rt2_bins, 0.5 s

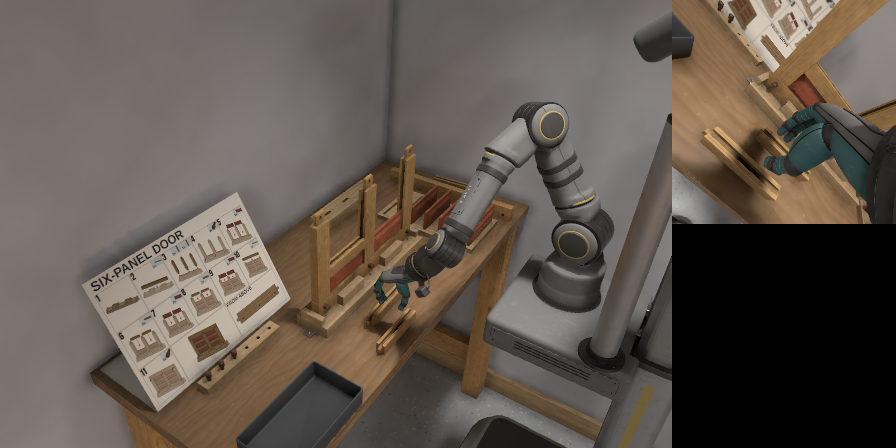R 371 257 90, 1 0 -100, 100 5 1, 34, tips 13 16 104, 18 62 105, 3 62 105. Base. Camera -109 1132 979, 49 -67 -56, -81 -59 0

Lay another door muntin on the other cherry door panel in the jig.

0 120 129 112 128 128 128 149 128 128 128 128 128 128 128 128 128 128 128 128
